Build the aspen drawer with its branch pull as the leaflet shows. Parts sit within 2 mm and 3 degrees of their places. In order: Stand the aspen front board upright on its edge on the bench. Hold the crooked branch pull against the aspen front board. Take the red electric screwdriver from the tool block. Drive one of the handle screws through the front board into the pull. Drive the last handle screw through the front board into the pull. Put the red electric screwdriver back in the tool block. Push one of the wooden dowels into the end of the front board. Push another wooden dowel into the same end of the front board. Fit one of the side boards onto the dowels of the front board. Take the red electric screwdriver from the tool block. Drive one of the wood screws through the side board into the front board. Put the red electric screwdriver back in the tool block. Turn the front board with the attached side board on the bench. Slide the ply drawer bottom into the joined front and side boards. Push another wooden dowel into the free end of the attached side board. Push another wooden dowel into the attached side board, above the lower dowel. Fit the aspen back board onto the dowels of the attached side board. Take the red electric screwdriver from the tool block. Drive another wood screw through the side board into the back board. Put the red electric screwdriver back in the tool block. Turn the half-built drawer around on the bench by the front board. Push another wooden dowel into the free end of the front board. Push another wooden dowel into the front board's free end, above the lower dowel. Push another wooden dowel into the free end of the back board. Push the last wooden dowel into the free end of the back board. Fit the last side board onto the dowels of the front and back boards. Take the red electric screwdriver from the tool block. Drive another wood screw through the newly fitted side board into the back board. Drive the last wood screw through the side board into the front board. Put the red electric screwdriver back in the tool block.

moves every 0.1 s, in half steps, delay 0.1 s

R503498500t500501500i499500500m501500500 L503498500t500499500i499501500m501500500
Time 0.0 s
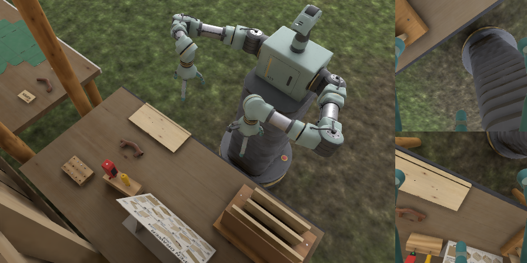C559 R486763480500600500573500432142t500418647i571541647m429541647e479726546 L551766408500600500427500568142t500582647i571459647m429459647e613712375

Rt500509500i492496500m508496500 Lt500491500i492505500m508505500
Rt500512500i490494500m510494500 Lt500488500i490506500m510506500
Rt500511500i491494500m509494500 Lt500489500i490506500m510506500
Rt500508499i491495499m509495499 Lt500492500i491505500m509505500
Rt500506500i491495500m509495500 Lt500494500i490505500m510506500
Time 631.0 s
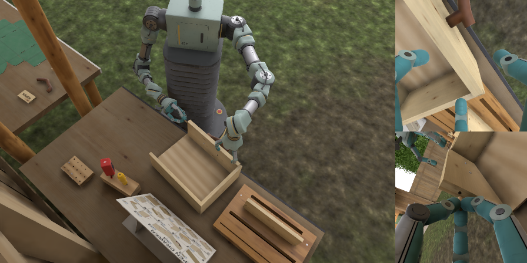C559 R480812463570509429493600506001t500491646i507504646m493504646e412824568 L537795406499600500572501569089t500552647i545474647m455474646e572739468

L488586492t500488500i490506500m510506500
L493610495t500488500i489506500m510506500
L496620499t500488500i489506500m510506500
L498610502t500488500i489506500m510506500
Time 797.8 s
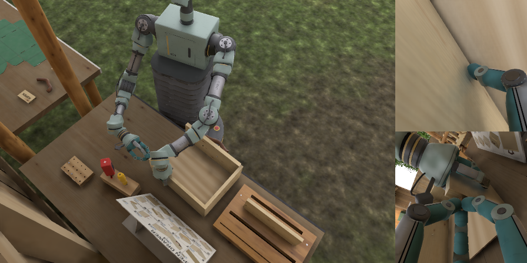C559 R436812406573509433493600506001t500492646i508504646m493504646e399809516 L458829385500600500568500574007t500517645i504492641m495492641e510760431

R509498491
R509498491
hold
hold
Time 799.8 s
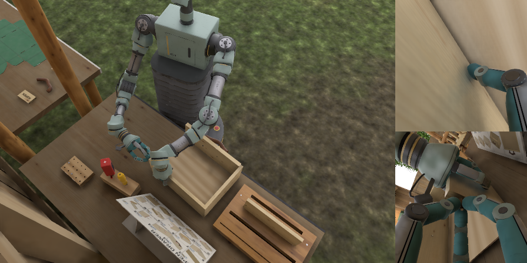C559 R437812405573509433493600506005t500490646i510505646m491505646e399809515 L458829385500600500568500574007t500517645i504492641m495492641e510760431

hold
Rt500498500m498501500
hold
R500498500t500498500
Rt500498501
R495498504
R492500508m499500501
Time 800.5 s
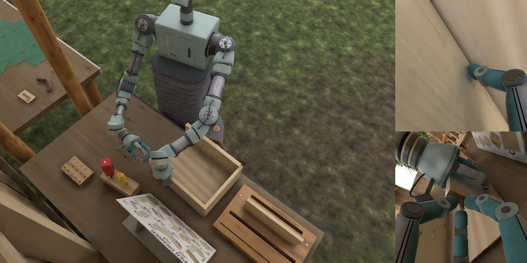C559 R437812405573509433493600506012t500486646i512507646m488507646e399809515 L458829385500600500568500574007t500517645i504492641m495492641e510760431

R487502510i501501500
R486504513
R485506511
R489506509
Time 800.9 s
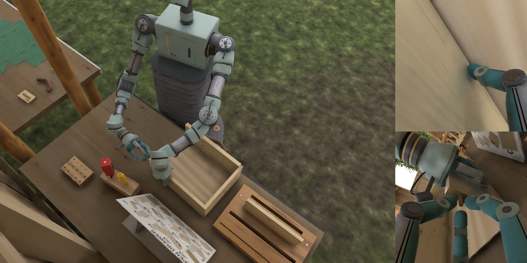C559 R435812407573509433493600506013t500485647i513507646m487507647e398810516 L458829385500600500568500574007t500517645i504492641m495492641e510760431

hold
hold
hold
R500500500
hold
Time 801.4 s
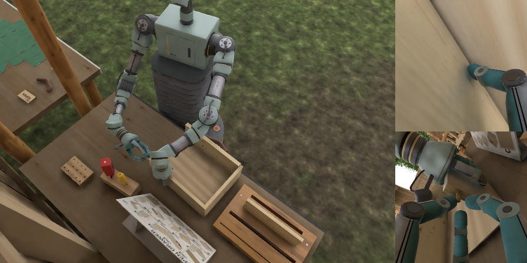C559 R434813408573509433493600506014t500485647i513507646m487507647e398810517 L458829385500600500568500574007t500517645i504492641m495492641e510760431

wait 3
R501502497
hold
Lm535525455
hold
hold
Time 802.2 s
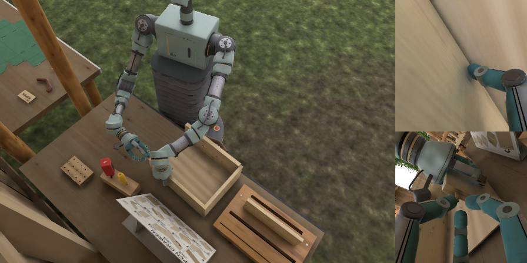C559 R434813408573509433493600506014t500485647i513507646m487507647e398810517 L458829385500600500568500574007t500517645i504492641m495492641e510760431

Rt500512497i489494497m511494496
Rt500523488i480489486m520489486
hold
Rm514492488
hold
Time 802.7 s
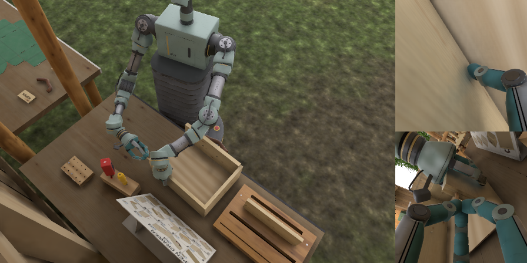C559 R434813408573509433493600506000t500495643i506505643m494504643e398810517 L458829385500600500568500574007t500517645i504492641m495492641e510760431

Rt500513492
Rm513491489
hold
Rt500513492
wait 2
R505500496
R510500489
R517498484
R520498480
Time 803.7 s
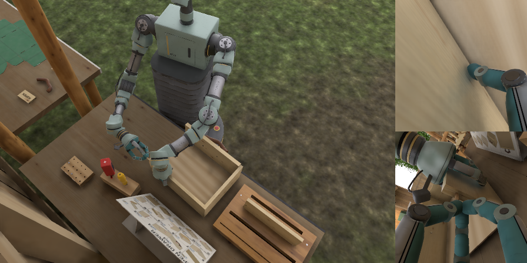C559 R435813407573509433493600506000t500496643i506505642m494505643e398810517 L458829385500600500568500574007t500517645i504492641m495492641e510760431

R523498479
R525496478
R526496480
R522496481
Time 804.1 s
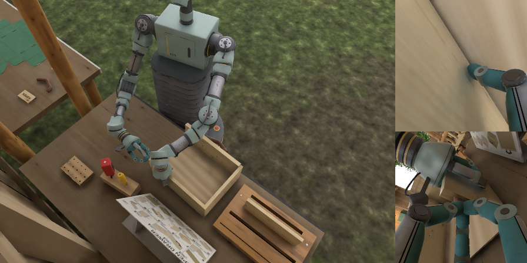C559 R436814405573509432493600506000t500497642i506506642m494506643e400809515 L458829385500600500568500574007t500517645i504492641m495492641e510760431

R521496484
R521496484
R523496483
R523496483
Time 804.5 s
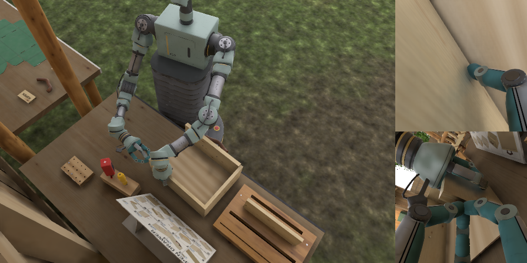C559 R437814404573509432493600506000t500498641i506507642m494507642e401809513 L458829385500600500568500574007t500517645i504492641m495492641e510760431

R525494482t500514491
R524492485t500512493
R526492484t500515490
R526494484t500516488
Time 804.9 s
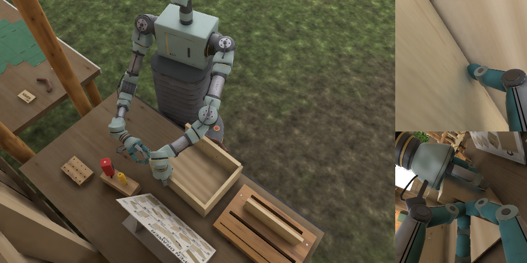C559 R438814403573509432493600506000t500500641i506509642m494508643e401809512 L458829384500600500568500574007t500517645i504492641m495492641e510760431

R528494483
R524492485
R526490484
R528490483
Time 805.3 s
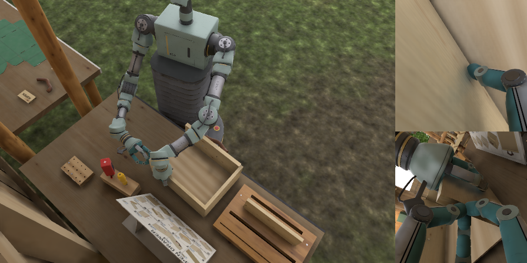C559 R439814402573509432493600506000t500501640i506509642m494509642e402808512 L458829384500600500568500574007t500517645i504492641m495492641e510760431

R528490483
hold
hold
hold
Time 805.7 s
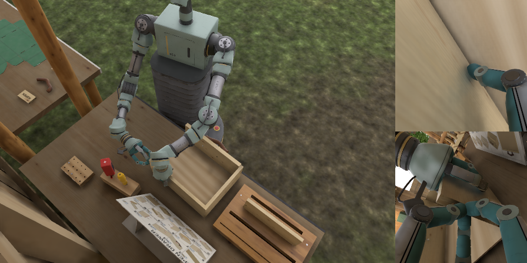C559 R439814402573509432493600506000t500501640i506509642m494509642e402808511 L458829384500600500568500574007t500517645i504492641m495492641e510760431

R510494498t500498501i507501505m493500505
R514490498t500482506i508502505m492501505
R510490507497498499500t500481506m492502505
R502486514t500479507i507500503m492502505
R493484525t500478508i503498501m491501505
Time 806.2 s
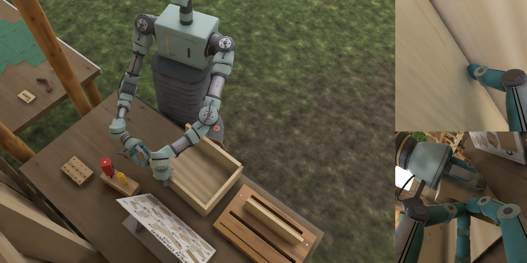C559 R439815402573510432493600507004t500497640i512511646m493508643e402808512 L458829384500600500568500574007t500517645i504492641m495492641e511760430

R486484528t500477510m492500504
R483486525t500477509m498499500
R483494521t500492504m501499499
Rt500506499
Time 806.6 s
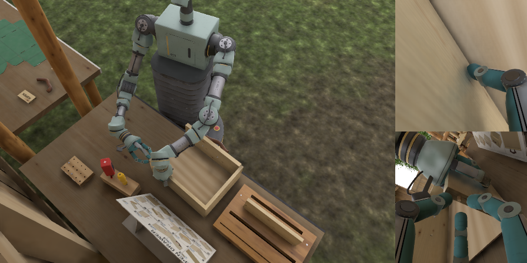C559 R438813405574508433493600505024t500475649i515509647m483509648e400810515 L458829384500600500568500574007t500517645i504492641m495492641e510760431

Rt500510497m502499499
Rt500508498i499499500
Rt500504499
hold
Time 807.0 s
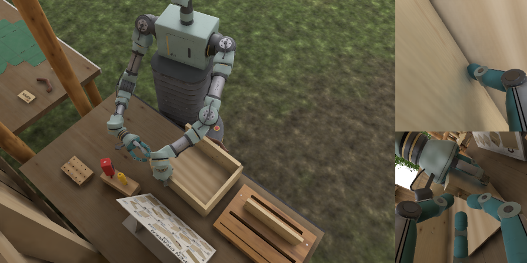C559 R436813407574508433493600505018t500482647i514509647m486508647e398810517 L458829384500600500568500574007t500517645i504492641m495492641e510760431

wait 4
R498498501
hold
hold
R492492508 L500524511
R486488513 L500520509
R487488515 L501512506
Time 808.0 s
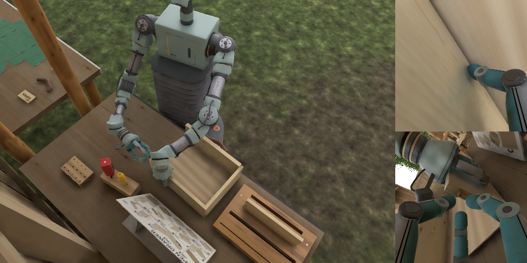C559 R436813407574508433493600505016t500484647i514508647m486508646e398810517 L458829384500600500568500574007t500517645i504492641m495492641e510760431

L500506504
L502500504
L502498504500500500500
hold
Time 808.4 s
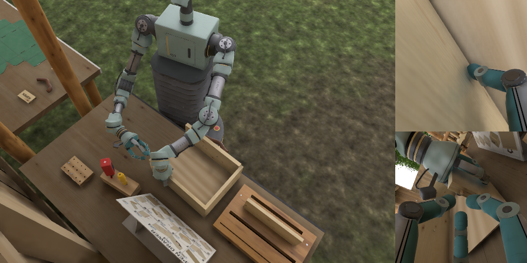C559 R434811409574508433493600505016t500484647i514508647m486508646e396810519 L458829384500600500568500574007t500517645i504492641m495492641e510760430

L502498504
hold
hold
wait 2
R501496502
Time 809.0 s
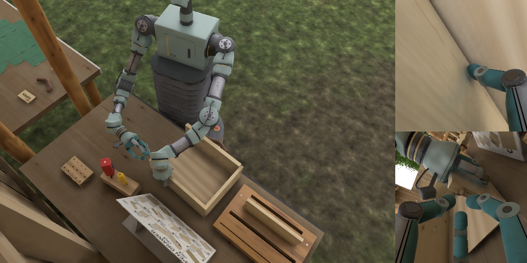C559 R434811409574508433493600505016t500484647i514508647m486508646e396810519 L458829384500600500568500574007t500516645i504492641m495492641e511760430

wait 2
R496494506501496506500t500492499i507504499m493504500 Lt500476486i479516481m522516481
R491490510505492515500t500484499i514508499m486508500 Lt500501500i499500500m501500500
R481484517509486531500t500477500i521512500m479512500 L500494504t500502500i501499500m499499500
R473478523515480544500t500474500i524514500m476514500 L500490504t500503500i502499500m498499500
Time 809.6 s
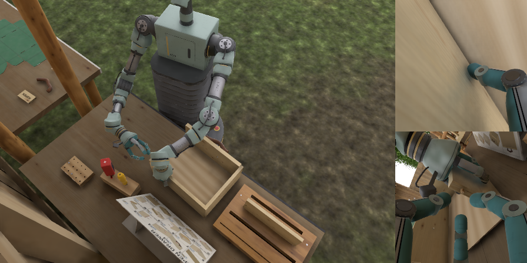C559 R433811410575512434490599506035t500473646i521512646m478512646e395809519 L458829384500600500568500574010t500518646i505491642m494491642e511760430

R463476530518474555500t500478500i521512500m479512500 L500480504t500503499i502499499m498499499
R455472533520472561500i514508500 L500464504t500508500i509496501m491496501
R448472536522470565500 L502436504t500516500i520492503m481492503
R445468538522470565500 L503408503t500523501i528488504m473488504
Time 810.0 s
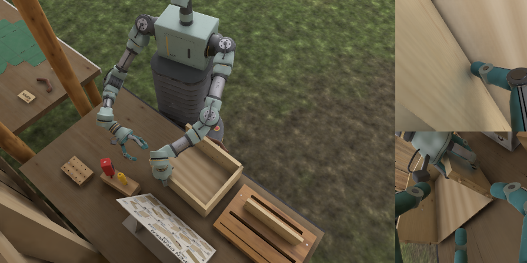C559 R428808414576537446463592511086t500448646i544525647m456525647e383799516 L458826384500600501568499574021t500524646i510489642m489489643e511759430

R441466539522470565500m499501500 L503384503t500526501i531486504m470486503
R436464539520470565500e452392456 L503366501
R432462539521470567500 L503360503i514494500m486494500
R429460538521470567500 L502360504i506498500
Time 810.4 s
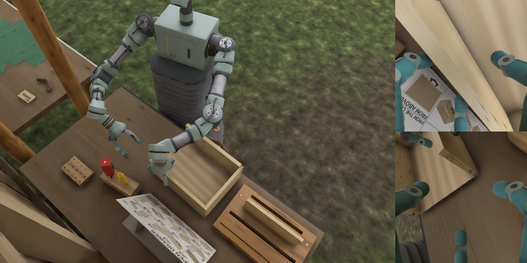C559 R419805420565566463433573512089t500448646i545526647m454526647e372783511 L458810384500600500568500574083t500551647i542475647m458475647e514752428

R425456538523470566500 L502380504m497499500
R422454537522470565500 L502406504
R420450536522470565500 L503440503
R420446536522470565500
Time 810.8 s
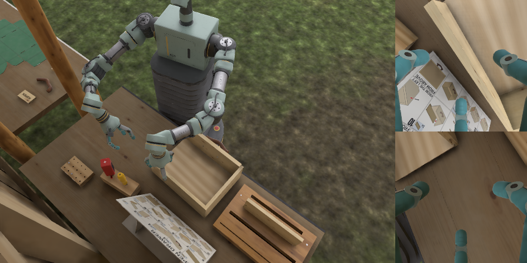C559 R407800426543588480411545507089t500447646i545526647m454526647e367766505 L458793384500600500568500573090t500553647i546474647m454474646e515741427

R419442534520470565500
R420442531520472561500
R433448526516478552500 L502496504
R448460521513482540500
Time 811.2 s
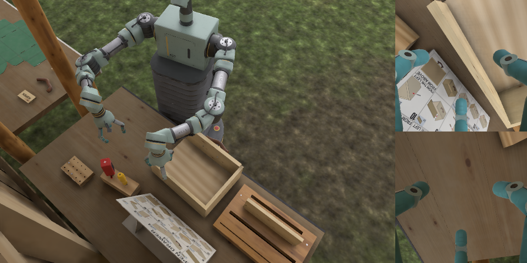C559 R394792431514599494401514495089t500447646i545526647m454526647e365750501 L458790384500600500568500574090t500553647i546474647m454474646e514738427

R469474514
R484486509504494514500e509492490
R495492504
hold
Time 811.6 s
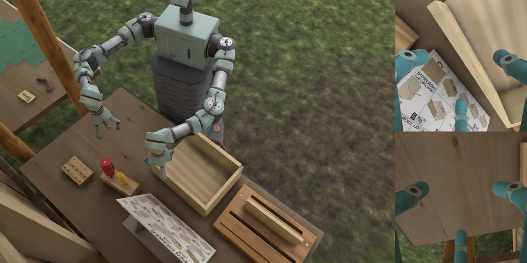C559 R388789433501600499401501490089t500447646i545526647m454526647e366743499 L458790384500600500568500574090t500553647i546474647m454474646e514738427

R503496501501500502500
hold
hold
hold
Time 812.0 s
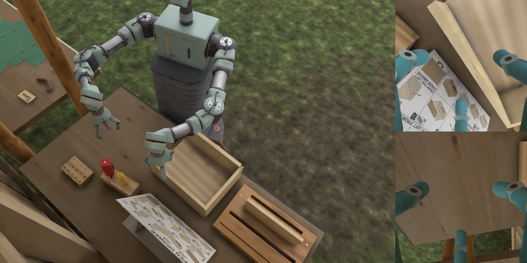C559 R388788433500600500401500490089t500447646i545526647m454526647e366743499 L458790384500600500568500574090t500553647i546474647m454474646e514738427

B499507506
B496518517
R505496502 B492532530
B489545541
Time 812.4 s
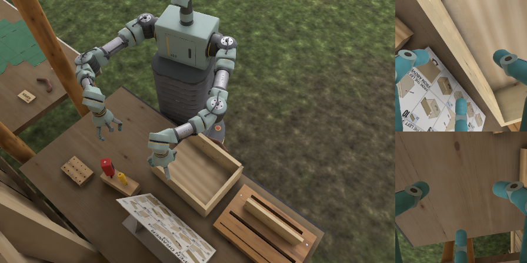C559 R394789429501600499401501487089t500447646i545526647m454526647e370743496 L465790383501600500566499575090t500553647i546474647m454474646e519738427

B487555550
B485562557
B483566561
B482567562
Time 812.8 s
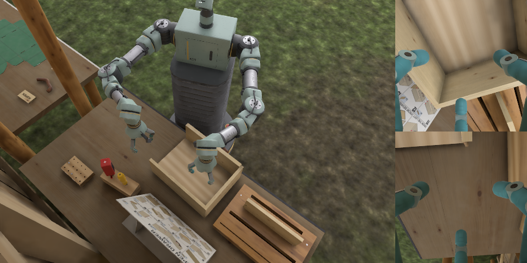C559 R437788413500600500404500473089t500447646i545526647m454526647e398743477 L514791377500600501554499584090t500553647i546474647m454474646e556738428

B483564560
B485558555
B488551547
B490540537
